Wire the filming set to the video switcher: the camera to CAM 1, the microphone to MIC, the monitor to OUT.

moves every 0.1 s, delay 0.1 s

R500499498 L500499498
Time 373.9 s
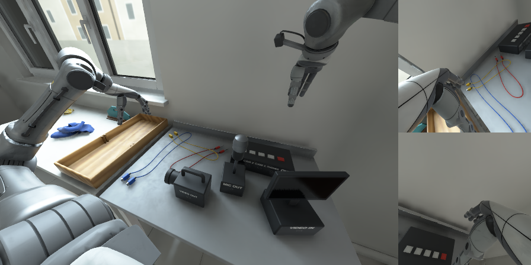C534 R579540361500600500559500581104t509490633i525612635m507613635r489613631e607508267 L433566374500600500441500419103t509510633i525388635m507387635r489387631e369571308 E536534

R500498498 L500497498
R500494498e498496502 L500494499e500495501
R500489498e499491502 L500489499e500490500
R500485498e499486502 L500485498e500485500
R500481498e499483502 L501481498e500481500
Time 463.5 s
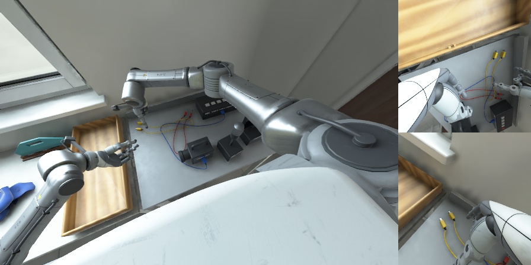C558 R423648362503597478463522590074t509489633i517612634m506547580r489544571e517574349 L429631315574514566513401506011t515468635i517428636m506453581r489457571e373613199 E477558

Lt511442478i505433482m497429553r496463555
Lt512444472i510436470m497395523r493406542
Lt508463475i509468480m501406484r493392502
Lt503486488i507488490
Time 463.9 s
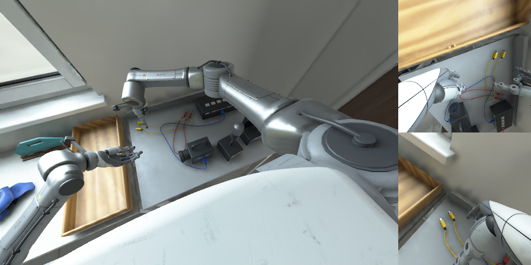C558 R423648362503597478463522590074t509490633i517612634m506547580r489544571e517574349 L429631315574514566513401506032t527408613i524354614m503364631r483389631e373613199 E477558

Lt502494494i503497497m501490492r500483489
Lt500502499i496513512m500515511r500503503
Lt497516499i490547528m499562523r502538520
Lt495536492i492580526m500600493r505586506
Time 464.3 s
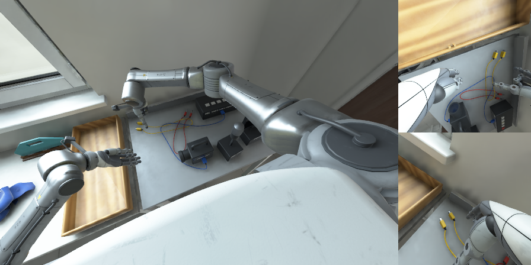C558 R423648362503597478463522590074t509490633i517612634m506547580r489544571e517574349 L429631315574514566513401506029t530399604i525357617m505350623r482353614e373613199 E477558

Lt494545485i496580510m502589457r507596468
Lt496533483i500550499m504546452r505562443
Lt499514485i501522496
Lt500503492i501507498
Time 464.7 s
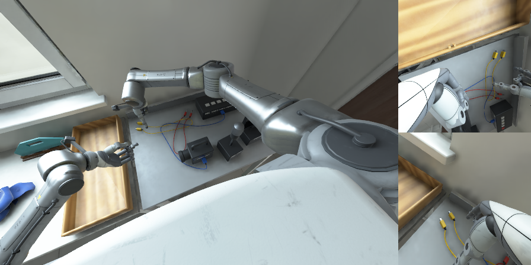C558 R423648362503597478463522590074t509490633i517612634m506547580r489544571e517574349 L429631315574514566513401506000t523448592i518442636m506452588r489457580e373613199 E477558

Lt500502497i500504499m500501494r500500496
Lt500502498m500499495
Lm500500496
hold
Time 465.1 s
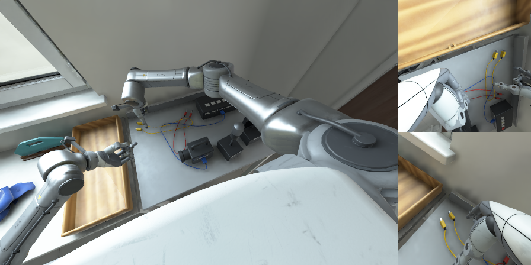C558 R423648362503597478463522590074t509490633i517612634m506547580r489544571e517574349 L429631315574514566513401506000t523451587i518447635m507453582r489457572e373613199 E477558

hold
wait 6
R504499503499504499500t500503501i499492502
R506500507497509498500t501507501i499488502
R507501509496512497500t502509501i500487501
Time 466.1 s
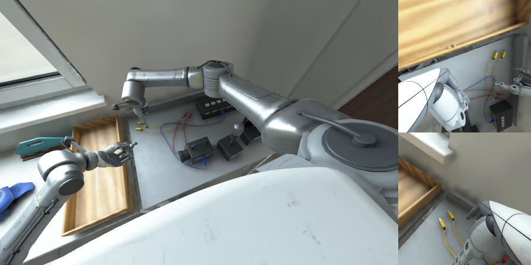C558 R424648363503597477467523591070t509491633i516607635m506547580r489544571e517574349 L429631315574514566513401506000t523452587i519448635m507453580r489457572e373613199 E477558

R507501510496513496500t501510500i500489499
R508501511496515496500t501509499i500490495
R510501511497517495500t502509498i500491492
R511502510497518495500t502509494i500491490
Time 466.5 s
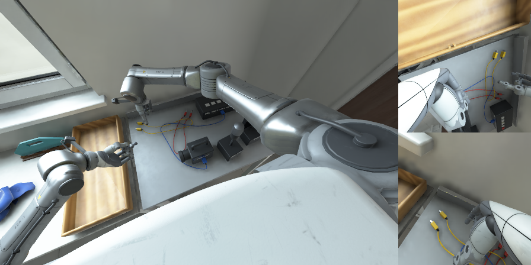C558 R426649367503595470487530594048t511505634i516590632m506547580r489544571e515574348 L429631315574514566513401506000t523452587i519448635m507453580r489457572e373613199 E477558

R510502510498518495500t502510492i500491493
R510503511499518496500t503510490i501491496
R511503510500517496500t502510494i501490499
R512503509501518496500t502509497i501495500
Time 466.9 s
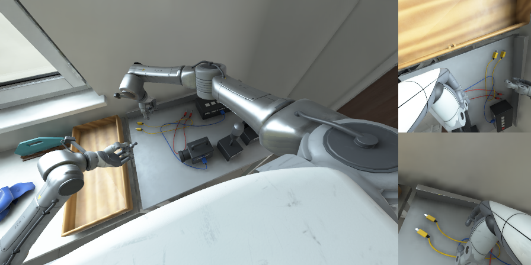C558 R430650371501594467513533593029t514518624i517578623m506547580r489544571e511574346 L429631315574514566513401506000t523452587i519448635m507453580r489457572e373613199 E477558

R512504509501518496500t501507499i500495500
R512505508502518497500t501505500
R513505507503518497500t501504500
R514505508504518497500i500498500
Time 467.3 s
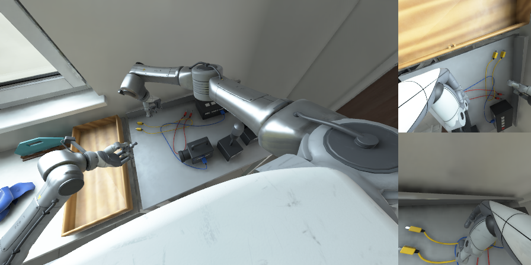C558 R434653375497595469539530587017t516526622i518573624m506547580r489544571e508574345 L429631315574514566513401506000t523452587i519448635m507453580r489457572e373613199 E477558

R515505508504518498500
R516506507505517499500t500507498i501492497m500500498r500500498
R516507507506517499500t500502500i500499500m501500500r501500500
R517507507506517499500t500504499i501496499m500500499r500500499
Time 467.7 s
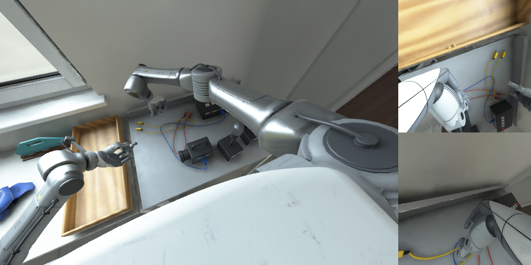C558 R440655379492597476560524576010t517531621i518568622m507547579r489544570e508575344 L429631315574514566513401506000t523452587i519448635m507453580r489457572e373613199 E477558

R517507507506518499500t500499501i500503501m500500501r500500501
R518507506507517500500t500499501
R519507506507517500500i499503501e504510499
R520507505508517499500
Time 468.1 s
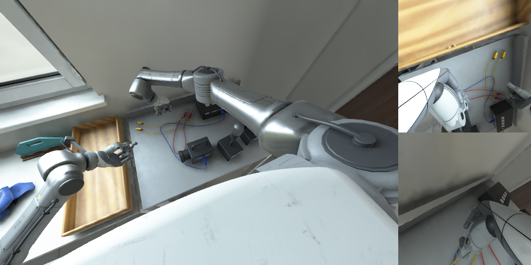C558 R446659383488599488578517561011t516531622i518570623m507547580r489544571e509577344 L429631315574514566513401506000t523452587i519448635m507453580r489457572e373613199 E477558

R520507504508517499500
R520506504508517499500
R520505504508517500500
R521504502508517499500
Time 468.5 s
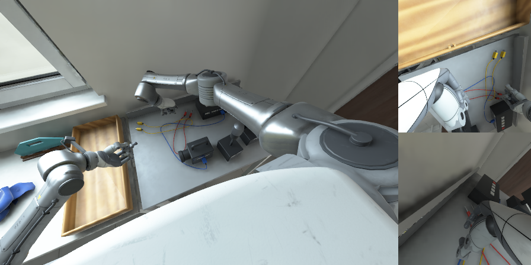C558 R454662385487599502590511541012t516531622i518571624m507547580r489544571e512580345 L429631315574514566513401506000t523452587i519448635m507453580r489457572e373613199 E477558

R521503501508516499500
R521502499508516498500
R522501498508516498500
R523500497509516498500
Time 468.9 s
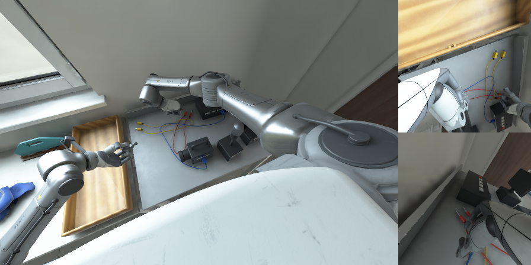C558 R462663386491598516598506520012t516531622i518571624m507547580r489544571e516582345 L429631315574514566513401506000t523452587i519448635m507453580r489457572e372613199 E477558

R523499496509516498500
R522498494509516498500e504499502
R522497493508515498500e502494504
R520495494508513498500e502493504
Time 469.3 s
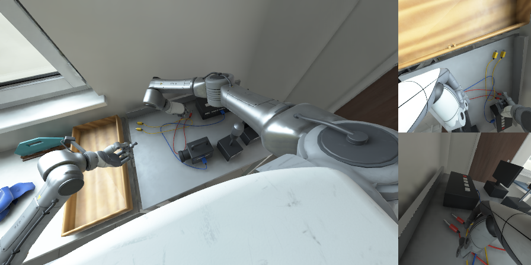C558 R470663386497596529600503500012t516531622i518571624m507547580r489544571e520583346 L429631315574514566513401506000t523452587i519448635m507453580r489457572e372613199 E477558

R518495493507512498500e503497502
R516495493506510498500e502498502
R514496494505508498500e502498502
R512496495504506498500e500497502
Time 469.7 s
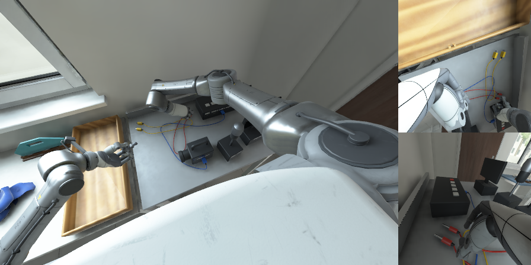C558 R478661383506592540598501482012t516531622i518571624m507547580r489544571e522581348 L429631315574514566513401506000t523452587i519448635m507453580r489457572e372613199 E477558

R510496495503506499500e500497501
R508497496502505499500e499497500
R507497496502504499500e497495501
R505498497e497496501
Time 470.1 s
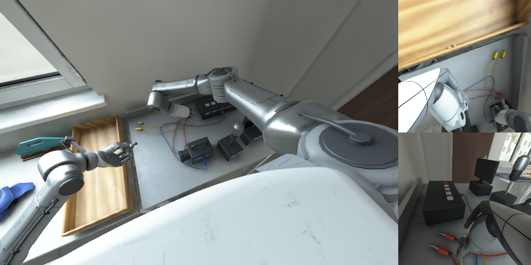C558 R482660382511590543597500475012t516531622i518571624m507547580r489544571e524580349 L429631315574514566513401506000t523452587i519448635m507453580r489457572e372613199 E477558

Re499500500
hold
hold
R505508509
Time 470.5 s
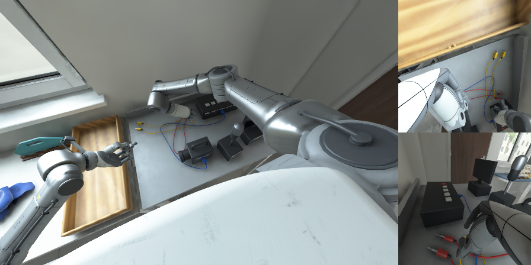C558 R483660381512589544596500474012t516531622i518571624m507547580r489544571e524579350 L429630315574514566513401506000t523452587i519448635m507453580r489457572e372613199 E477558

R507517518501500500500
R508522519
R506521514
R504518508
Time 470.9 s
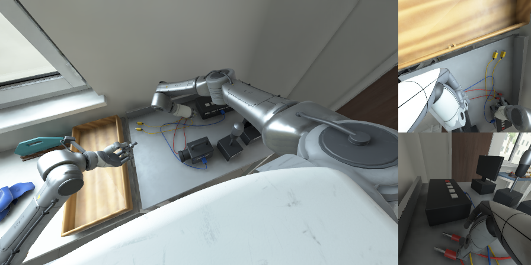C558 R485667388513589544596500473012t516531622i518571624m507547580r489544571e522581348 L429630315574514566513401506000t523452587i519448635m507453580r489457572e372613199 E477558

R503514505
R501511502
R502508501
Rt500499500
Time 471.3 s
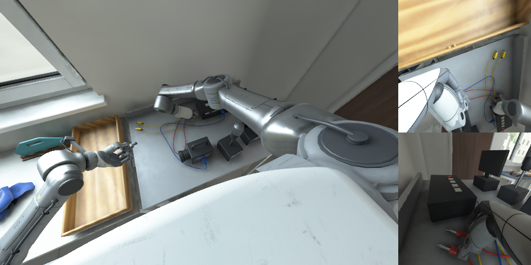C558 R485672390512589544596500473011t517532622i518571624m507547580r489544571e519585346 L429630315574514566513401506000t523452587i519448635m507453580r489457572e372613199 E477558

R502504500500499500500
Rt500498500
hold
Rt499497501
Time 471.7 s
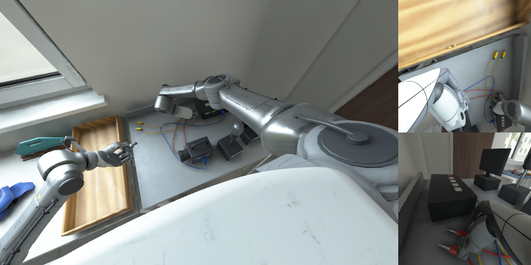C558 R485672391511589545597501474011t517532622i518571624m507547580r489544571e519585346 L429630315574514566513401506000t523452587i519448635m507453580r489457572e372613200 E477558

R501502499
R501500499t500499501i500498500
Rt501503501i501495500
Rt501504501i501495500
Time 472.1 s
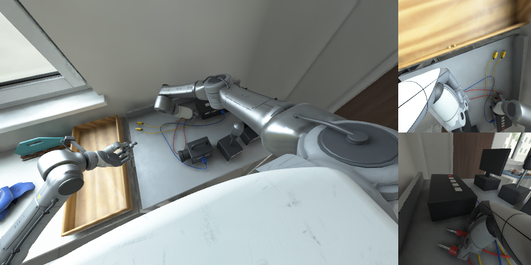C558 R485672390511589545597501475011t517532622i518570624m507547580r489544571e520585346 L429630315574514566513401506000t523452587i519448635m507453580r489457572e372613199 E477558

Rt501504500i501495500
Rt501505500i500495500
Rt501505500i500495500
Rt501505500i501495500
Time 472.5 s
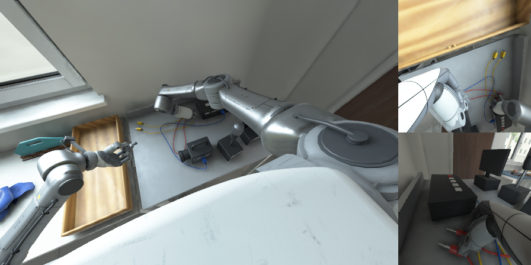C558 R485672390511589545597500474002t518538622i519564624m507547580r489544571e519585346 L429630315574514566513401506000t523452587i519448635m507453580r489457572e372613199 E477558

Rt501505500i501494500
Rt500502499i500497498
Rt501505497i501495496m500500498r500500497
R502500500i501495496m500500496
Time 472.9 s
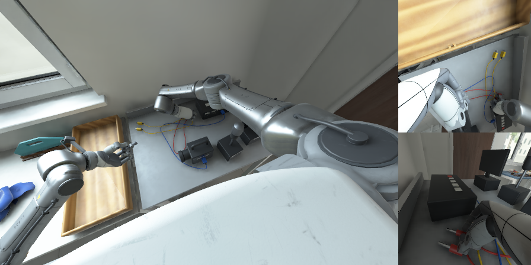C558 R485672390512589545597500474000t518539623i519562625m507547580r489544571e519585346 L429630315574514566513401506000t523452587i519448635m507453580r489457572e372613199 E477558

Rt501507498i501494498r500500497
Rm500500497r500500497
Rt501506499m500500497r500500497
Rt501506498i501494497m500500497r500500497
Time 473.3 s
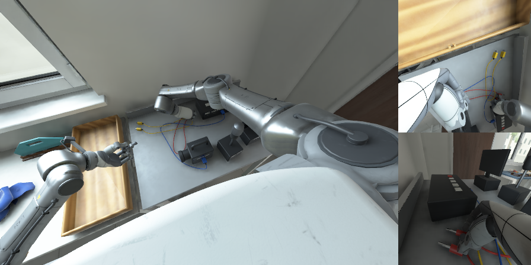C558 R485672390512589545597500474000t518539623i519562625m507547575r489544567e519585346 L429630315574514566513401506000t523452587i519448635m507453580r489457572e372613199 E477558

Rm500500497r500501497
Rm500500497
Rm500501498r500501498
Rr500501499
R501499499m500501499
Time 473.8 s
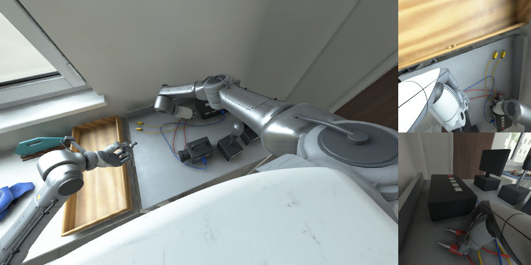C558 R485672390512589545597500474000t518539623i519562625m507547571r489545563e519585346 L429630315574514566513401506000t523452587i519448635m507453580r489457572e372613199 E477558

R501497499t501504498i500496498m500500501
R501493500r500500502
R502489500m500500502
R502486499m500500502r500499502
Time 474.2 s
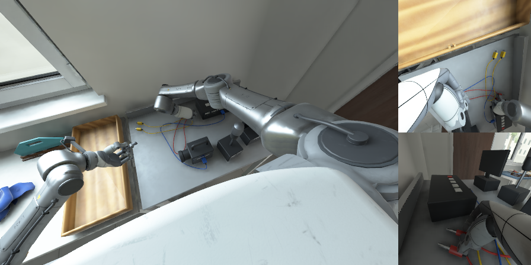C558 R485671390512589545597500474000t518539623i519562624m507547571r489545563e520584346 L429630315574514566513401506000t523452587i519448635m507453580r489457572e372613199 E477558

R501485499
R501485499
R501490500
hold
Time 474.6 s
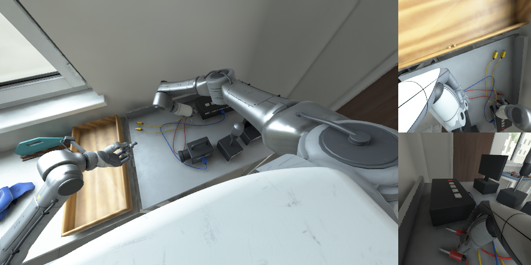C558 R485666390512589545597500475000t518539623i519562624m507547573r489544565e522581348 L429630315574514566513401506000t523452587i519448635m507453580r489457572e372613199 E477558

R501499499
hold
R502499498t501506498i501495498m500500501r500500501 L502500501
R503496493498497504500t501509497i501492496m500501500r500501500 L504503507503504502500
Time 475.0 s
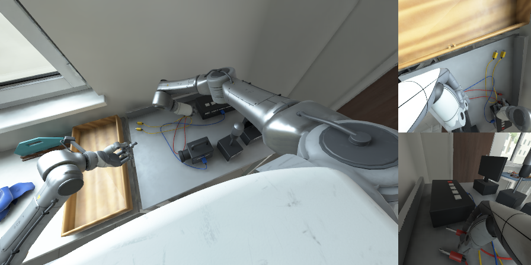C558 R485665390512589545597500474000t518539623i519562624m507547573r489544565e522580348 L429630315574514566513401506000t523452587i519448635m507453580r489457572e372613199 E477558

R504494486497493508500t502512496i502489495m500501498r500501498 L507506515505508504500
R507492478496490512500t502513495i502488494m500500497r500501497 L511508521507511506500
R508492471495489513500t502515493i503485492m500500497r500501497 L513509524508513508500
R512491465495488513500t502517492i503483490m500500497r500501498 L513509524509514508500
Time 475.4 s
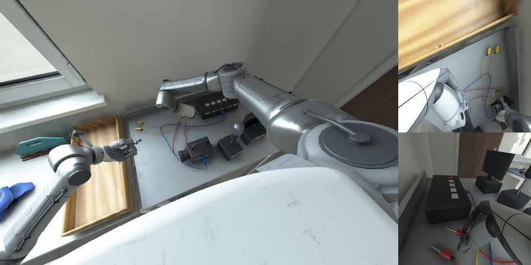C558 R486663383496591541598511484000t518539623i519562625m507548571r489546563e533578352 L433633321581514558519402497000t523452587i519448635m507453580r489457572e373614205 E477558

R516492462495488513500t503520491i504481489m500501498r500501498 L513508523509514508500
R525492463495487513500t502520491i500481488 L515506522509513508500
R534494469496487513500t501517492i498485491 L516505521510513508500
R544496483498486513500t499496503i498503503m500498512r500497511 L517505520510513509500
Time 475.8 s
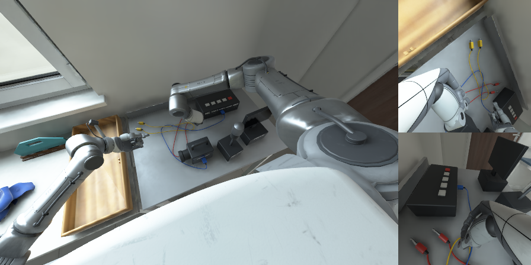C558 R493660368473590533596528501000t519546620i521556621m507549568r489547560e554574355 L438637330589517542527406479000t523452587i519448635m507453580r489457572e373615217 E477558

R549499495500486512500t500500502i499500502 L517504520509514509500
R544502505502487510500t499499501i499501501 L518503519509513509500
R535505508503490508500t501508497i502491496m500501501r500500501 L518502518510513508500
R523505507503493506500t501511495i502488494m500500496r500500497 L516502515509511507500
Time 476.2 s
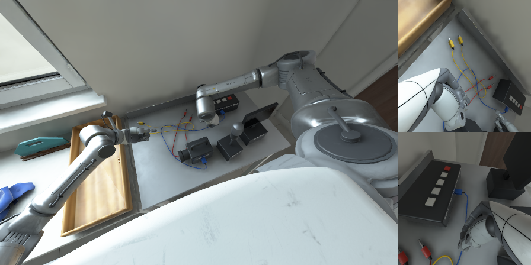C558 R509660367453584528588543519000t519544622i519557624m507546580r489544571e580568352 L445639338593523527533414461000t523452587i519448635m507453580r489457572e374615229 E477558

R511502503501496503500t501512495i502488493 L509501508505507504500
Rt501505498i501495497m500500497r500500497
R500499499500500500500t500501499i500499499m500500497r500500497
Ri500500499m500500497r500500497 L499499498500499500500
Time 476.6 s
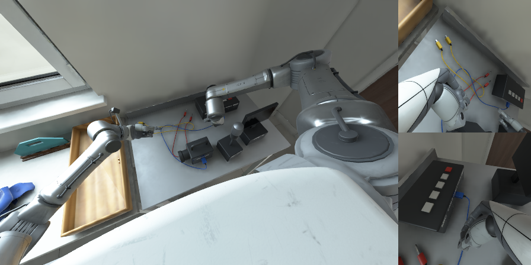C558 R513661369449582526585546524000t519544622i520556623m507547575r489544567e589566349 L448640341594526520533418453000t523452587i519448635m507453580r489457572e375615235 E477558

Rt500501499m500500497r500501497 L500499499
Rm500501499
R499499500t500501500r500501500 L500499499500501500500
R493497503498503498500t500497500i500503500m499500502r500500502 L496495497502504502500
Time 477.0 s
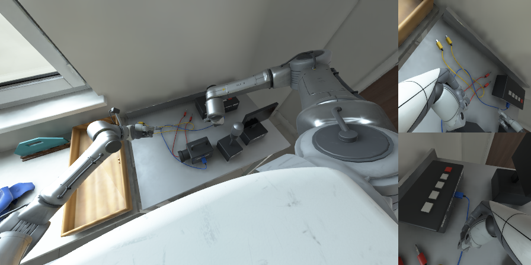C558 R513661369448582526585546524000t519544621i520557623m507547572r489545564e589566349 L448640341594526521533418453000t523452587i519448635m507453580r489457572e375615235 E477558

R485494505495507495500t498491501i499510501m499501504r500499505 L492491495505507504500
R477493507494510492500t498487501i498514501m499502504r500499506 L488488494507510506500
R472493507495511490500i498512501m500501504r500499505 L487486494508511507500
R469495505497512489500t499494500i499506500 L487485493508513508500
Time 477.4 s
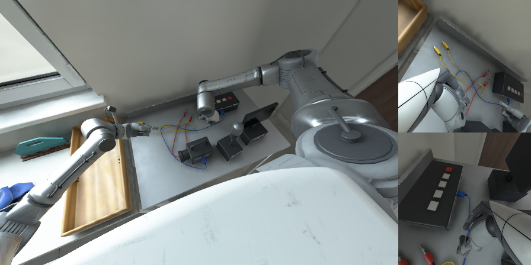C558 R507659371458587526591540512010t517533622i518569624m506549577r489544570e581567352 L445637339594531512533424444000t523452587i519448635m507453580r489457572e372611235 E477558

R467497504499513488500 L488484492509514508500
R468500503502512487500m500499501 L488484492509514508500
R470502502504511487500 L487484492509514508500
R476503500505509489500t500501500m500499501 L487484491509514508500
